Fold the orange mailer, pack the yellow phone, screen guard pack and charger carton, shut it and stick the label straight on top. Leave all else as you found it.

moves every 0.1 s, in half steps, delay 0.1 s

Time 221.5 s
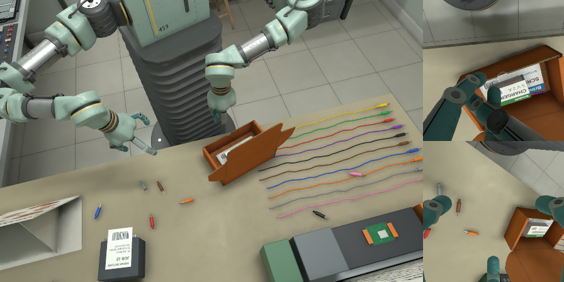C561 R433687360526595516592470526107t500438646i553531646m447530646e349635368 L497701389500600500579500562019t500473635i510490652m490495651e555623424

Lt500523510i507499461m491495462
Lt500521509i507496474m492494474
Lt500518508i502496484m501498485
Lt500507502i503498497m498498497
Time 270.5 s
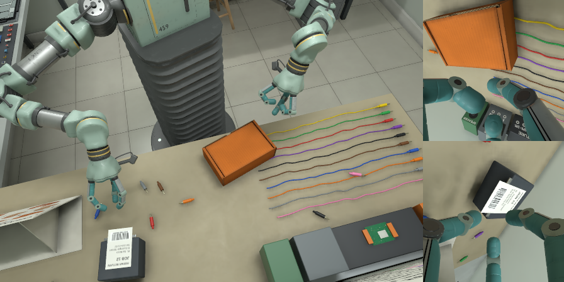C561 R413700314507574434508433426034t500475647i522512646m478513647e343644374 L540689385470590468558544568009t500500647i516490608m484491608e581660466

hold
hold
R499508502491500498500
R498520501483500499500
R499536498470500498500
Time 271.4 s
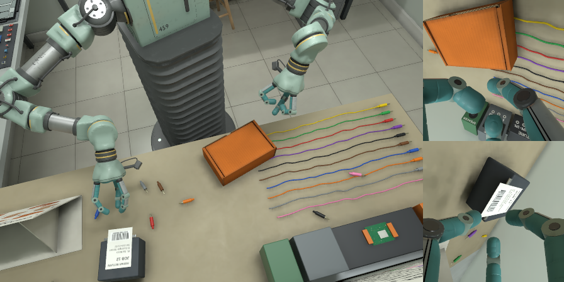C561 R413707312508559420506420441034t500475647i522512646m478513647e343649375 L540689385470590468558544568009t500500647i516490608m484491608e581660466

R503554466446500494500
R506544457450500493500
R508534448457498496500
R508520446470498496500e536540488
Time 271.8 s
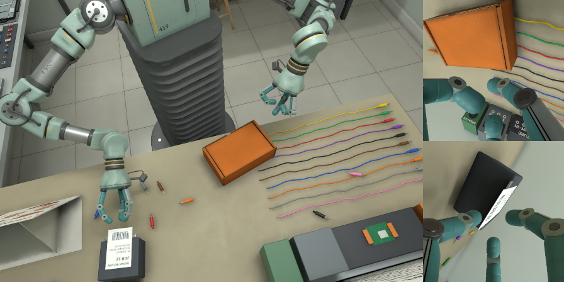C561 R414716305509534406503406466034t500475647i522512646m478513647e348661375 L540689385470590468558544568009t500500647i516490608m484491608e581660466

R506510448481498499500e531522485
R504500463
R505498480496500499500
R502496493
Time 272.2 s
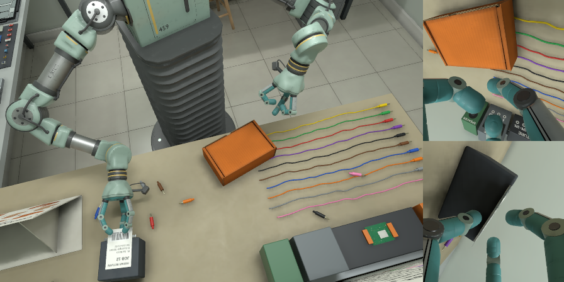C561 R414717299510526404503404474034t500475647i522512646m478513647e351664373 L540689384470590468558544568009t500500647i516490608m484491608e581660466

Rt500505500i497499500m503498500
R500496500i496498500m504498500
R501498502t500506500m504498500
Rt500506500i496498500m504497500
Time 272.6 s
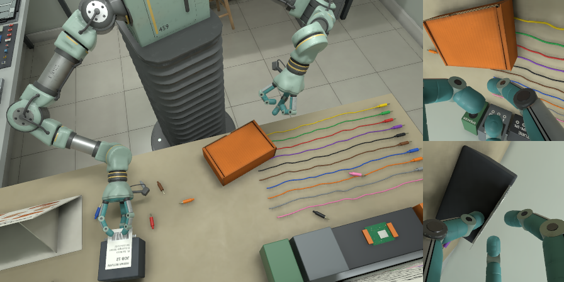C561 R415717298510526404503403474028t500479647i520511646m481511647e352664373 L540689385470590468558544568009t500500647i516490608m484491608e581660466

Rt500505500i496498500m504497500
Rt500506500i496498500m504497500
Rt500506500i496498500m505498500
Rt500505500i496498500m505498500
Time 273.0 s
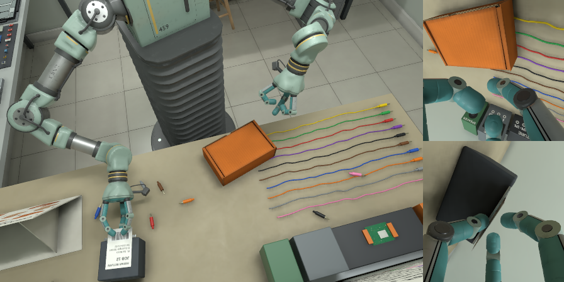C561 R415717298510526404503403474017t500486647i516509646m485508647e352664373 L540689385470590468558544568009t500500647i516490608m484491608e581660466

Rt500506500i496498500m505498500
Rt500506500i496498500m505497500
Rt500506500i496498500m505497500
Ri496497500m505497500
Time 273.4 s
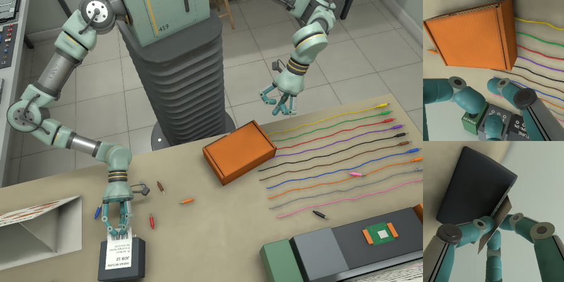C561 R415717298510526404503403474006t500492648i511507647m490507648e352664373 L540689385470590468558544568009t500500647i516490608m484491608e581660466

Rt500502499i500499500m506495499
Rt500508496i493495496m509493495
Rt500521487i478486484m522485482
Rt500531477i467480469m533479467
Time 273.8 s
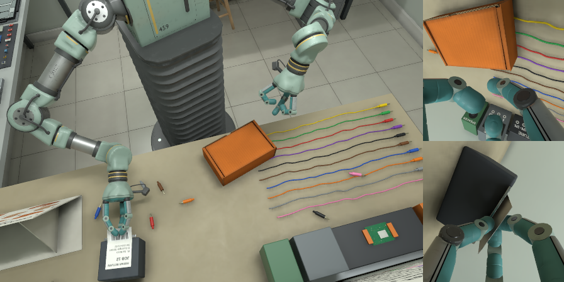C561 R415717298510526404503403474002t500493648i509507646m493506648e352664373 L540689385470590468558544568009t500500647i516490608m484491608e581660466

Rt500534473i467478466m534477463
Ri468479468m532477465
R499498504t500532475i468479467
R499500504
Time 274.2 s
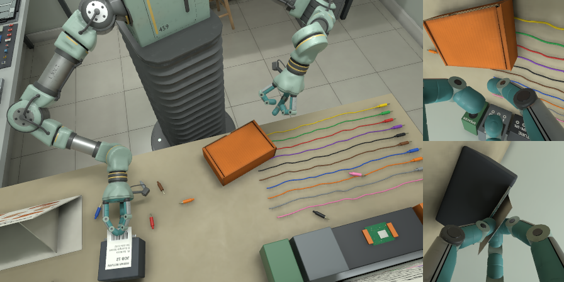C561 R415717298510526404503403474000t500496646i506506644m496505646e352664373 L540689385470590468558544568009t500500647i516490608m484491608e581660466

hold
R499500504m533478464
R499500504
R499500504
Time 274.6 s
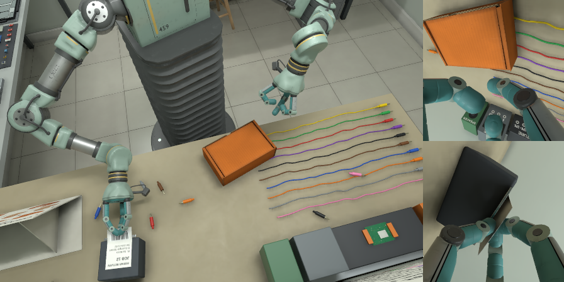C561 R415718298510526404503403474000t500496646i506506644m496506646e352664373 L540689385470590468558544568009t500500647i516490608m484491608e581660466

R499500504
Rt500531476
hold
hold
hold
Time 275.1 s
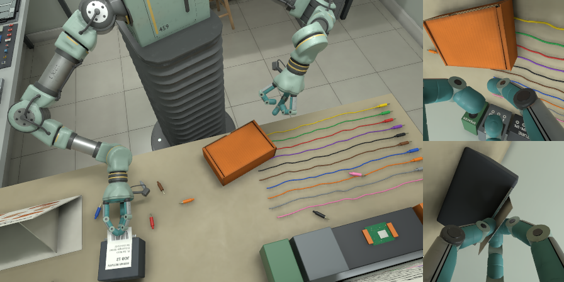C561 R415718298510526404503403474000t500496646i506506644m496506646e352665373 L540689385470590468558544568009t500500647i516490608m484491608e581660466

hold
R499486511498500501500 L484510486
R498470515 L466522468
R497448526 L443540445
R495428533 L430552430
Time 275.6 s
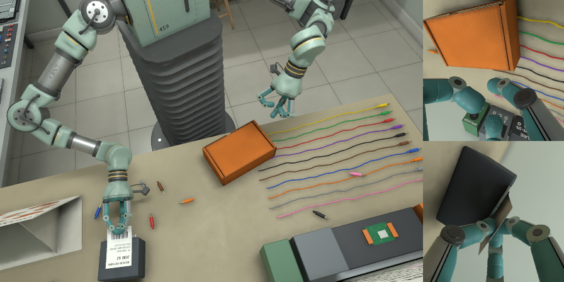C561 R415716299510525404503403475000t500496646i506506644m496506646e352664373 L538691382470590468558544568009t500500647i516490608m484491608e580661465

R496418538502500499500 L428552429499498498500
R500416544504500501500 L436546437
R525434551506496500500 L457530458
R553456562504492501500e512500490
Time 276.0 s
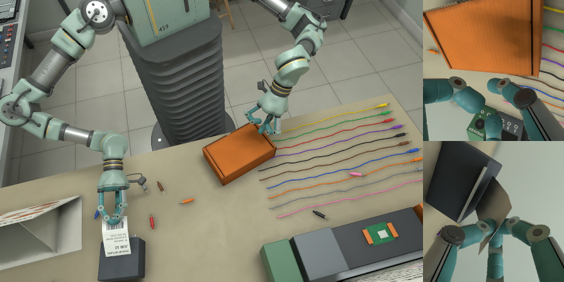C561 R414704305510527404503404473000t500496646i506506644m496506646e346658375 L526700371470590468558544569009t500500647i516490608m484491608e571667452

R586476575502488501500e536528481
R606486586502486501500e556546476
R618490593502486501500e570564476
R621492597502484501500e579570478
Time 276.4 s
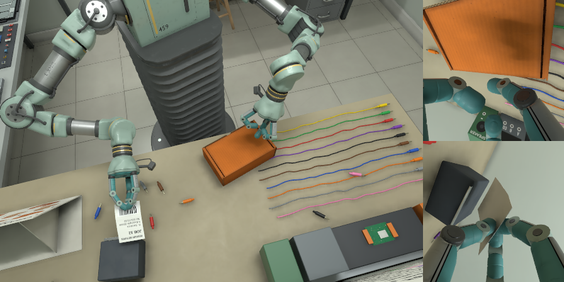C561 R426701314515529405505404472000t500496646i506506644m496506646e350661373 L525701370471590467558544569009t500500647i516490608m484491608e570668451

R622492599502484501500e590578481
R622492601502484501500e598582485
R624490600502484499500e607584490
R623490598502484499500e613586497 L501496502
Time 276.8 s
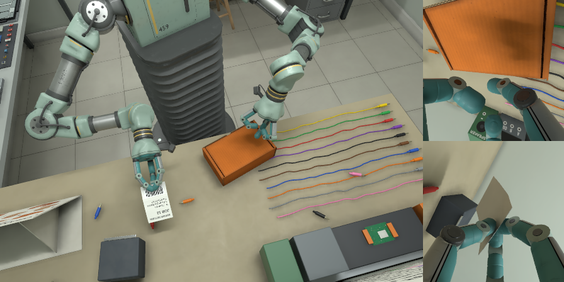C561 R445701328522530407508405471000t500496646i506506644m496506646e362671370 L525701370471590467558544569009t500500647i516490608m484491608e570668451

R623490598500484500500e620584505
R623492598501484502500e626582512
R623492598501484502500e630578519
R623492598502484501500e634572526
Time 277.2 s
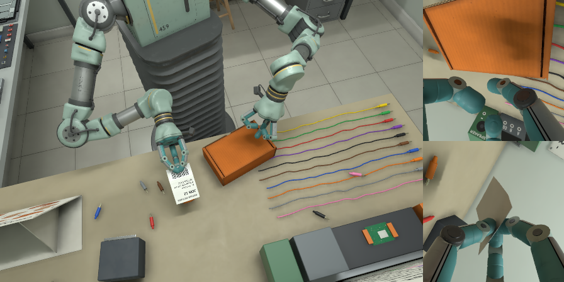C561 R466700344531531410511405471000t500496646i506506644m496506646e384687371 L525701370471590467558544569009t500500647i516490608m484491608e570667451

R623492598502484501500e636566532
R623492598502482499500e636556538
R623492598502482499500e635548543
R622494599502482499500e630538546
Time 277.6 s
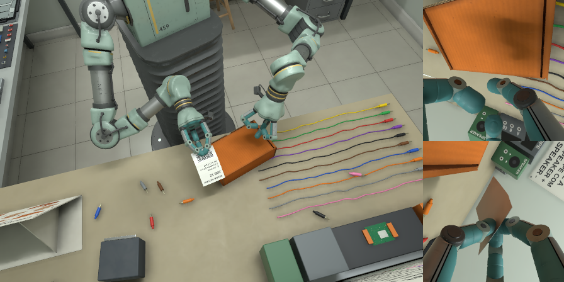C561 R485699358538532413514405471000t500496646i506506644m496506646e404697376 L526701370471590467558544569009t500500647i516490608m484491608e570667451

R614496593502484499500e621528545
R603500583502486501500e608518542
R582510568502488501500e583508530
R563516553502490499500
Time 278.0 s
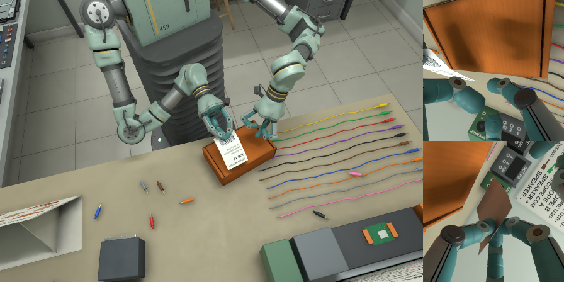C561 R502700371544534417516406471000t500496646i506506644m496506646e421702383 L526701370471590467558544569009t500500647i516490608m484491608e570667451

R536516533
hold
hold
R501500502
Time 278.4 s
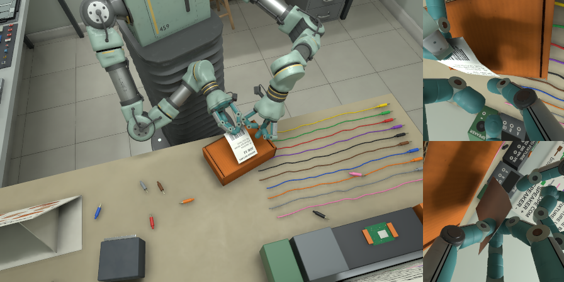C561 R507702375546534418517406471000t500496646i506506644m496506646e425702384 L526701370470590467558544569009t500500647i516490608m484491608e570667451

hold
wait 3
R496498501
R496498499 L496498499
hold
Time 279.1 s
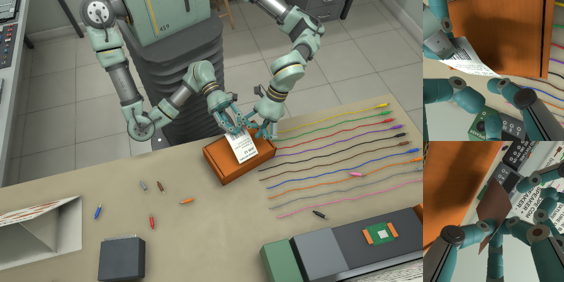C561 R507702375547534418517406471000t500496646i506506644m496506646e425702384 L526701370470590467558544569009t500500647i516490608m484491608e570667451

hold
hold
hold
R497512503505500505500
R495526505512498507500 L494498502
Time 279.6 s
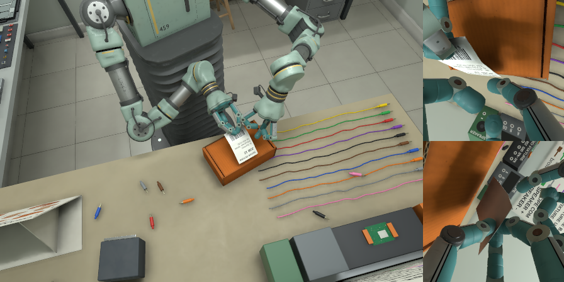C561 R507702375547534418517406471000t500496646i506506644m496506646e425702384 L525701370471590467558544569009t500500647i516490608m484491608e570668451

R496540507520498511500 L477510498
R496546509523498514500e496506507 L457524494e474528482
R496546509526500518500e499508511 L439544490
R496542507528500517500e501508510 L432556488
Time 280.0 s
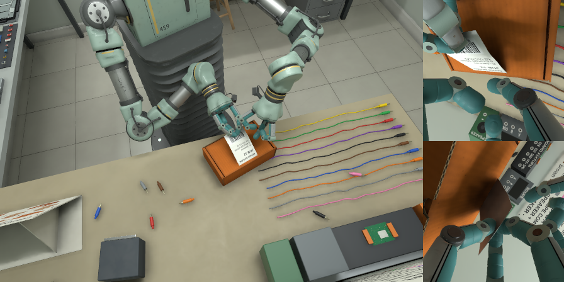C561 R506708376545544422522410462000t500496646i506506644m496506646e424703386 L522703369470590467558544569009t500500647i516490608m484491608e567670449

R495532505525500516500e503506510 L438560488
R495524504522500512500 L452556491
L469538494
R497506503 L483520499
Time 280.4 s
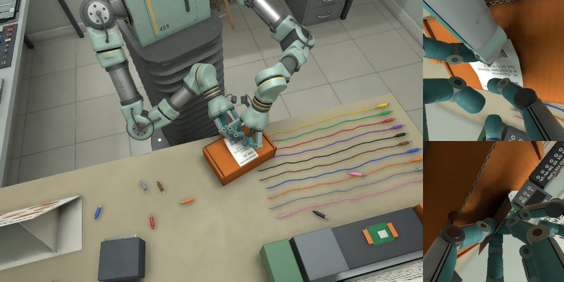C561 R506714376542556428528417452000t500496646i506506644m496506646e424704387 L514711367470590467558544569009t500500647i516490608m484491608e563676447

hold
hold
hold
hold
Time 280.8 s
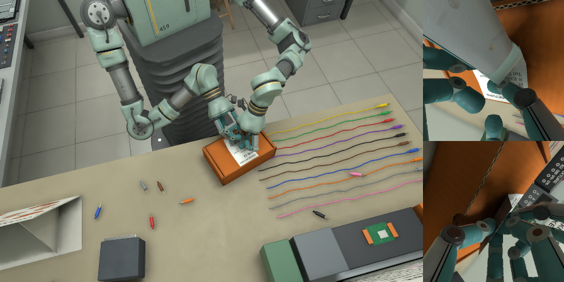C561 R506715376541559430530419449000t500496646i506506644m496506646e424705388 L512714367470590467558544569009t500500647i516490608m484491608e561678447

R497498503 L500498500502500508500
R495498505 L501498498504502515500
R491498507 L503500495507504525500
R491496507 L502500493511506530500
R490496507 L500502494513508530500
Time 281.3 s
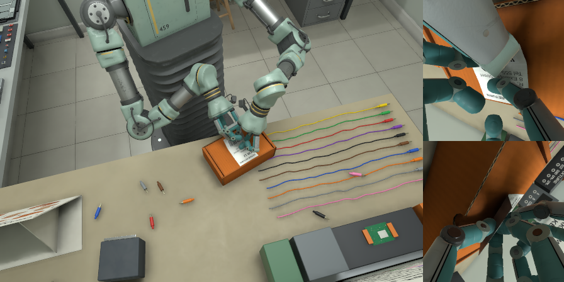C561 R506715377541559430530419449000t500496646i506506644m496506646e424705388 L513714367465589469556546569009t500500647i516490608m484491608e561678447

R491496507 L500500494511506526500
hold
R495498504 L499496498505502509500
L498496501501502504500
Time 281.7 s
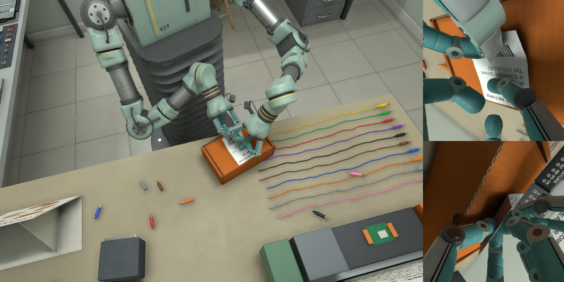C561 R505715378541559430530419449000t500496646i506506644m496506646e423706389 L513714366452584476551549571009t500500647i516490608m484491608e560678446

hold
hold
hold
L499506504
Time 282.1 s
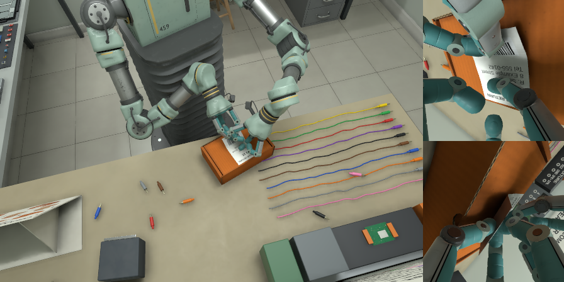C561 R504715378541559430530419449000t500496646i506506644m496506646e423706389 L513714366450584477551550570009t500500647i516490608m484491608e560678446

L502514506
L504522507
L504524507
L504524507
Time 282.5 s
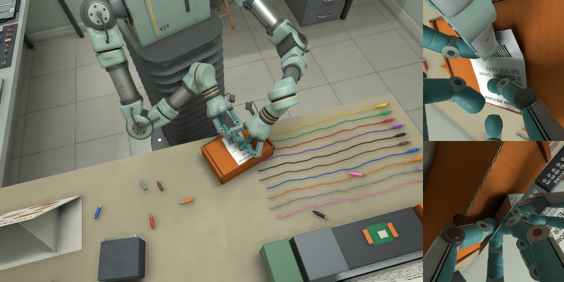C561 R504715378541559430530419449000t500496646i506506644m496506646e423706389 L513716366450584477551550570009t500500647i516490608m484491608e560679447

L504524507t500501500
L504522505
Lt500506503
hold
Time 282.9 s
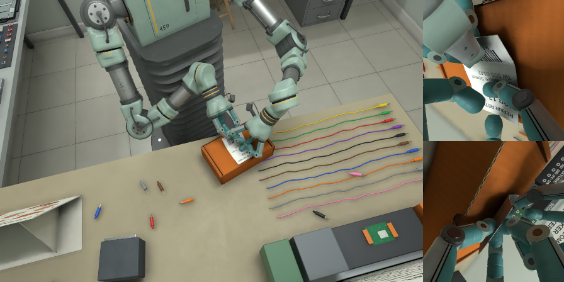C561 R504715378541559430530419449000t500496646i506506644m496506646e423706389 L514718367450583476551550570013t500493642i516490608m484491608e560680448

hold
Lt500510506
Lt500511506
Re507480475 Lt500513508
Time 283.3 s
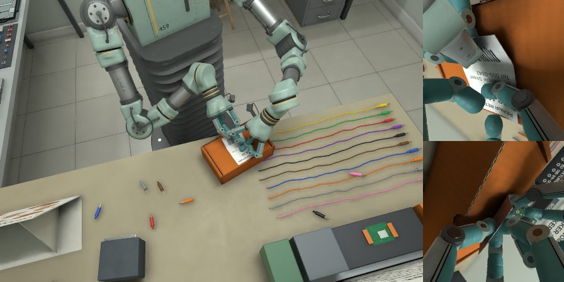C561 R504715378541559430530419449000t500496646i506506644m496506646e423706389 L514719367450583476551550570014t500492641i516490608m484491608e560681448

Re514462453 Lt500515508
Re519444436 Lt500514508
Re524434431 Lt500516509
Re528428432 Lt500517509
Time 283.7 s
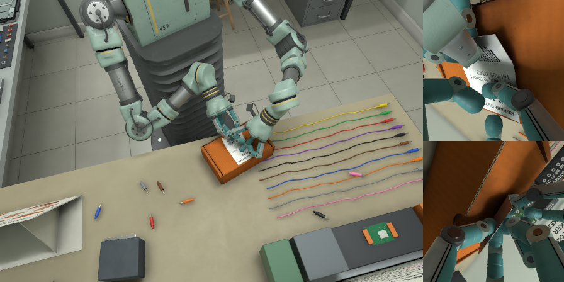C561 R504715378541559430530419450000t500496646i506506644m496506646e425700382 L514719367450583476551550570014t500492642i516490608m484491608e560681448

Re533420432 Lt500518509
Re538416435 Lt500519510
Re541410439 Lt500520510
Re546404443 Lt500522510
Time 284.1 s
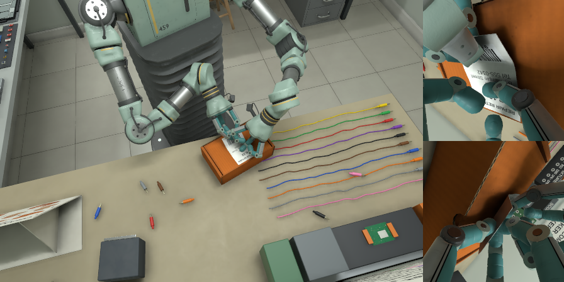C561 R504715378541558430530419450000t500496646i506506644m496506646e428691374 L514718367450583476551551570013t500493643i516490608m484491608e560681448

Re552396448 Lt500523511
Re558390455 Lt500524511
Re562384462 Lt500525511
Rt500519488i480487484m521486483e557398473 Lt500526511
